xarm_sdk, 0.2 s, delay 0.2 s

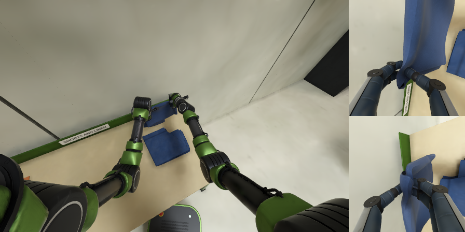R 782 82 1111, 54 34 -77, -65 -41 -64, 4, tips 0 -11 144, 12 10 145, -12 9 146. L 678 256 1111, 66 35 -66, -56 -36 -75, 3, tips 0 3 142, 12 -14 149, -12 -20 145. Base. Head 4 53. Camera 112 7 1837, 60 5 -80, 8 -100 0
right.set_servo_cartesian([781.7, 82.0, 1110.6, -140.1, 0.0, -58.2])
right.set_gripper_position(25)
right.move_thumb(0.0, -11.4, 143.9)
right.move_index(11.5, 10.0, 144.5)
right.move_middle(-11.5, 8.9, 145.9)
left.set_servo_cartesian([678.2, 256.1, 1110.7, -131.3, -2.3, -60.0])
left.set_gripper_position(20)
left.move_thumb(0.0, 2.8, 141.9)
left.move_index(11.5, -14.1, 149.1)
left.move_middle(-11.5, -20.3, 144.7)
base.move(0.0, 0.0, 0.0)
head.move(4.4, 52.8)

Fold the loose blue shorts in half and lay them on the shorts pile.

right.set_servo_cartesian([767.5, 74.4, 1068.8, -140.1, -0.1, -58.4])
right.set_gripper_position(0)
right.move_thumb(0.0, 11.4, 132.0)
right.move_index(11.5, -4.7, 137.8)
right.move_middle(-11.5, -11.4, 135.9)
left.set_servo_cartesian([663.7, 248.8, 1069.0, -131.2, -2.2, -60.0])
left.set_gripper_position(0)
left.move_thumb(0.0, -15.1, 130.7)
left.move_index(11.5, 15.5, 134.7)
left.move_middle(-11.5, -10.8, 141.1)
base.move(0.1, -0.1, 0.0)
